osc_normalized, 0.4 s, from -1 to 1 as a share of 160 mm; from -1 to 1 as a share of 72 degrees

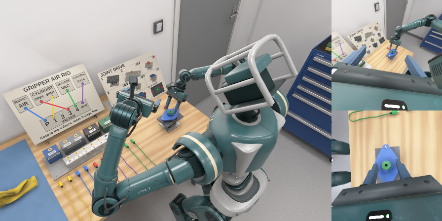R 463 -38 929, -9 52 -85, 99 17 -1, 50. L 317 238 1285, 57 -70 -43, -81 -54 -21, 110. Base. Camera -188 565 1818, 53 -46 -71, -64 -77 2

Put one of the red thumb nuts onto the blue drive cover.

[0.368, -0.192, -0.021, -0.198, -0.029, -0.057, 0.24, 0.000, 0.000, 0.000, 0.000, 0.000, 0.000, -1.00, 0.000, 0.000, 0.000]
